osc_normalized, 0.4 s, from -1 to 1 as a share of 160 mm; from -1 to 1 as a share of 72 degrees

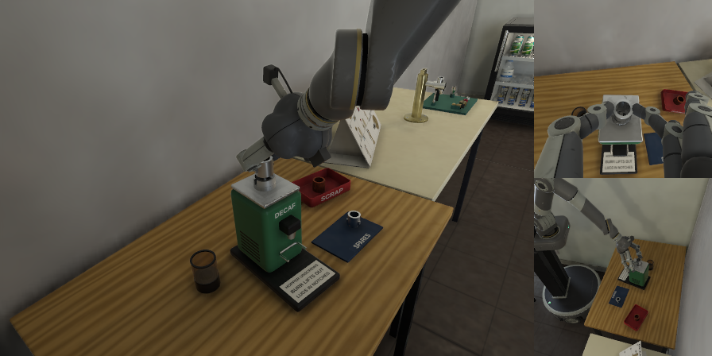R 660 -222 250, 63 -36 -68, -49 -87 2, 28, tips 0 -26 175, 30 108 170, 0 24 177, -30 94 176. Camera 420 292 544, 36 -78 -51, -92 -39 -6

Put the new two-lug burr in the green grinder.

[0.000, 0.006, -0.047, 0.000, 0.000, 0.000, 0.83, 0.000, 0.000, 0.000, 0.000, 0.000, 0.000, 0.000, 0.000, 0.000, 0.000, 0.000, 0.000]
